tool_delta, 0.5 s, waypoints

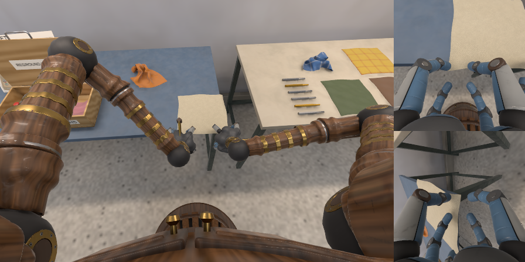R 142 788 452, -4 75 66, -67 47 -57, 62, tips 0 -41 178, 41 0 179, 0 41 179, -41 0 179. L -75 780 426, -4 75 66, 67 -47 57, 62, tips 0 41 179, 41 0 178, 0 -41 179, -41 0 179. Base. Camera 793, 0 86 52, 100 0 0

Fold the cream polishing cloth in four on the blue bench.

R497498504501499500499t500500500i500500500m500500500r500500500 L505504521500502500501t500500500i500500500m500500500r500500500
